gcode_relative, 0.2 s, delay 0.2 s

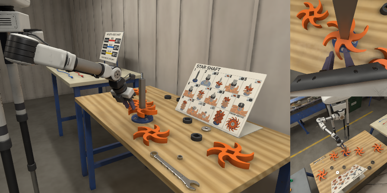R 685 -119 82, 42 33 -85, 63 -77 1, 29. Base. Camera 471 -1142 446, 26 92 -29, 96 -28 0

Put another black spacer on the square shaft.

G91 G1 X24.6 Y-33.9 Z-3.0 A1.0 B-1.8 C-7.3 S29.0
